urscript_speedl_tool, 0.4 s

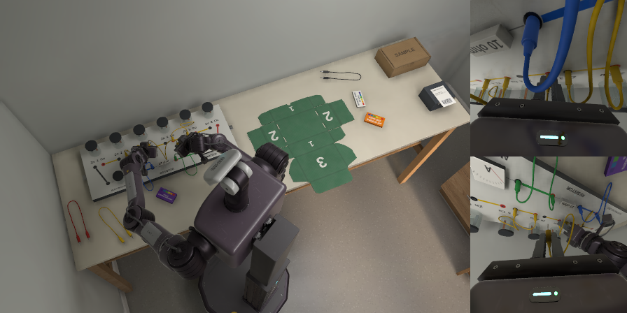R -251 1569 857, -50 77 40, -61 0 -79, 11. L -414 1698 916, 1 76 65, -100 0 2, 11. Base. Camera 2612, 0 89 45, 100 0 0

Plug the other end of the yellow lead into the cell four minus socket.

speedl(in_tool([0.002, 0.001, -0.004, 0.00, 0.00, 0.00]), a=5) # right
rq_move(255) # right
speedl(in_tool([0.022, -0.001, 0.023, 0.00, 0.00, 0.00]), a=5) # left
rq_move(255) # left
set_base([0.000, 0.000, 0.002])
